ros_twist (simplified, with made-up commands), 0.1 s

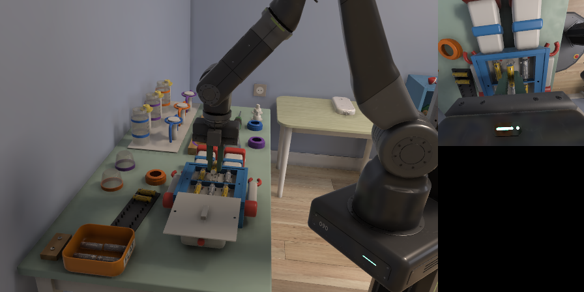R 311 -333 102, 0 0 -100, -77 64 0, 13. Base. Camera 776 386 585, -49 -75 -45, -85 53 4

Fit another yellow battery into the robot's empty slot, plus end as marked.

twist: {linear: {x: 0.000, y: 0.000, z: 0.000}, angular: {x: 0.00, y: 0.00, z: 0.00}}
gripper: {position: 0.000}
cmd_vel: {linear: {x: 0.000, y: 0.000}, angular: {z: 0.00}}
